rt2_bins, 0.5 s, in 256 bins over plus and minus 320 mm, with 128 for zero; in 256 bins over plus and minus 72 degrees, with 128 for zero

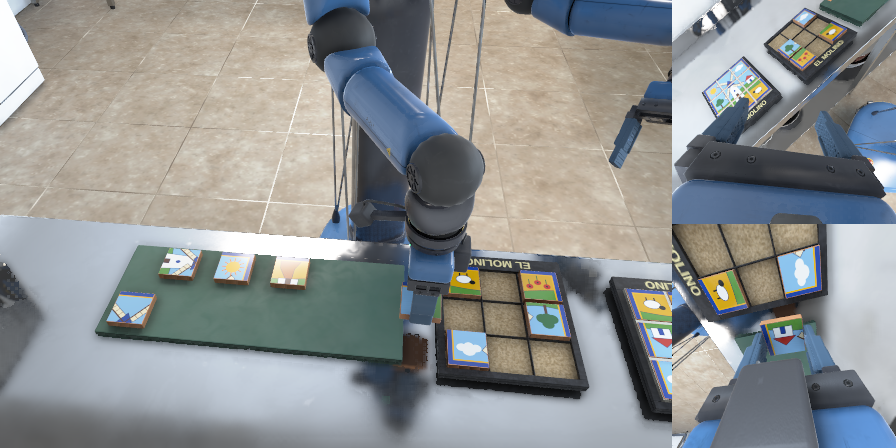R 538 -182 82, 0 0 -100, 92 -40 0, 54. L 452 212 154, 50 -57 -66, -87 -33 -37, 94. Base. Camera 890 -389 642, -67 17 -73, 26 97 -1

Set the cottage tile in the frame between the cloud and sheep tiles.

0 129 140 128 128 128 199 129 128 128 128 128 128 128 0 128 128 128
